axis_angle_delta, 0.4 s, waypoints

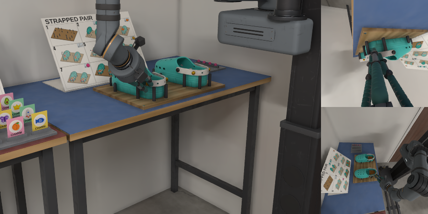R 451 173 72, 34 -73 -59, 65 64 -41, 17. Base. Camera -589 1030 449, 71 -63 -32, -66 -75 0

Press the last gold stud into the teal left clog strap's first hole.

position: -0.1 0.1 0.0; rotation: 0.25 0.97 0.07 0.4; gripper: 2.9
base: 0.0 0.0 0.0
